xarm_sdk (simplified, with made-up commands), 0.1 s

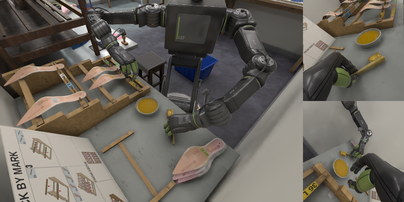R 422 -241 954, 21 12 -97, 33 92 19, 24, tips 12 28 124, 21 67 125, 4 67 126, -10 40 66, -22 39 60. L 563 -7 820, -15 -12 -98, -15 98 -10, 3, tips 15 -40 124, 20 -58 128, 5 -59 125, -12 -58 122, -28 -65 110. Base. Camera 924 -16 1387, -65 -16 -75, -23 97 -1
right.set_servo_cartesian([422.3, -241.4, 953.6, 169.0, 9.0, 158.4])
right.set_gripper_position(214)
right.move_thumb(12.3, 28.0, 124.0)
right.move_index(20.5, 67.2, 125.2)
right.move_middle(3.7, 67.2, 125.9)
right.move_ring(-10.4, 39.9, 66.2)
right.move_little(-21.6, 39.0, 60.0)
left.set_servo_cartesian([563.4, -7.2, 819.5, -174.1, -9.7, -172.4])
left.set_gripper_position(31)
left.move_thumb(14.9, -40.1, 123.6)
left.move_index(20.4, -58.2, 127.6)
left.move_middle(4.7, -58.9, 125.3)
left.move_ring(-12.4, -58.3, 122.3)
left.move_little(-28.0, -64.7, 109.6)
base.move(0.0, 0.0, 0.0)

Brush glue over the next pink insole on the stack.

right.set_servo_cartesian([422.3, -241.3, 953.2, 169.0, 8.9, 158.5])
right.set_gripper_position(217)
right.move_thumb(12.2, 28.0, 124.0)
right.move_index(20.5, 67.3, 125.1)
right.move_middle(3.7, 67.2, 125.8)
right.move_ring(-10.5, 40.0, 66.1)
right.move_little(-21.0, 39.0, 60.4)
left.set_servo_cartesian([563.5, -7.2, 819.4, -174.2, -9.6, -172.4])
left.set_gripper_position(0)
left.move_thumb(14.7, -52.0, 119.1)
left.move_index(20.1, -51.0, 125.6)
left.move_middle(4.8, -57.5, 124.7)
left.move_ring(-12.3, -58.1, 121.9)
left.move_little(-28.0, -64.6, 109.6)
